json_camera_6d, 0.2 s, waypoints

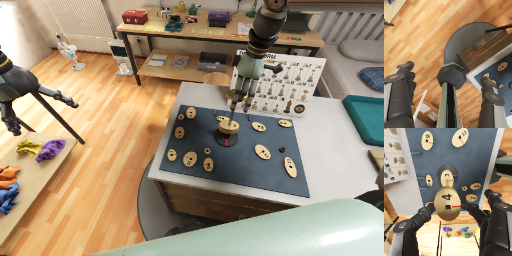R 170 -129 597, -10 61 79, -13 78 -61, 48, tips 0 -34 145, 23 78 145, 0 32 147, -23 78 145. L -425 -40 474, 0 61 79, 82 -45 35, 126, tips 0 76 145, 23 -74 147, 0 -74 147, -23 -74 147. Base. Camera 681, 0 -61 -79
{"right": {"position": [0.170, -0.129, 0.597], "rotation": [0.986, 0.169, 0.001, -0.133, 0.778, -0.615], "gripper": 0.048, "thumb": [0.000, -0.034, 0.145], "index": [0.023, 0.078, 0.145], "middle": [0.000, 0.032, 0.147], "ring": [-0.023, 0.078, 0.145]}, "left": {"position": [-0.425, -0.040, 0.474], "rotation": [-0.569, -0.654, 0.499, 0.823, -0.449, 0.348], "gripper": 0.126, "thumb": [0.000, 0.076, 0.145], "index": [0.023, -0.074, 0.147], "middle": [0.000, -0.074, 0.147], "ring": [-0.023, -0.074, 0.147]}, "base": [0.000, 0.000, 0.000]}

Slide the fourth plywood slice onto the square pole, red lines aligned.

{"right": {"position": [0.170, -0.127, 0.602], "rotation": [0.985, 0.173, 0.002, -0.135, 0.776, -0.616], "gripper": 0.033, "thumb": [0.000, -0.027, 0.144], "index": [0.023, 0.078, 0.145], "middle": [0.000, 0.021, 0.145], "ring": [-0.023, 0.078, 0.145]}, "left": {"position": [-0.424, -0.040, 0.474], "rotation": [-0.569, -0.654, 0.499, 0.823, -0.449, 0.348], "gripper": 0.126, "thumb": [0.000, 0.076, 0.145], "index": [0.023, -0.074, 0.147], "middle": [0.000, -0.074, 0.147], "ring": [-0.023, -0.074, 0.147]}, "base": [0.000, 0.000, 0.000]}
